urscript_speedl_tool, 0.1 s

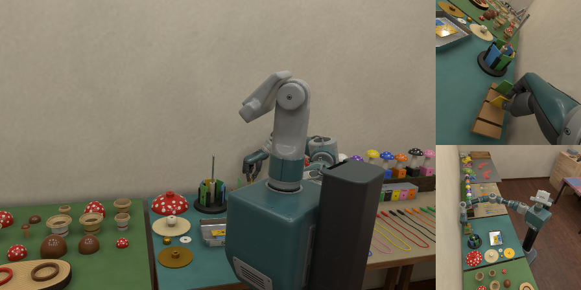R 169 564 1382, -10 99 -3, -99 -10 -14, 0, tips 15 38 125, 16 53 126, 6 44 69, -10 41 62, -21 40 56. Base. Camera 653, 1 29 96, 100 -5 0

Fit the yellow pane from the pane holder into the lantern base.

speedl(in_tool([0.001, 0.004, -0.040, 0.00, 0.00, 0.00]), a=5)
rq_move(254)
set_thumb([0.000, 0.000, 0.000])
set_index([0.000, 0.000, 0.000])
set_middle([0.000, 0.000, 0.000])
set_ring([0.000, 0.000, 0.000])
set_little([0.000, 0.000, 0.000])
set_base([0.000, 0.000, 0.00])
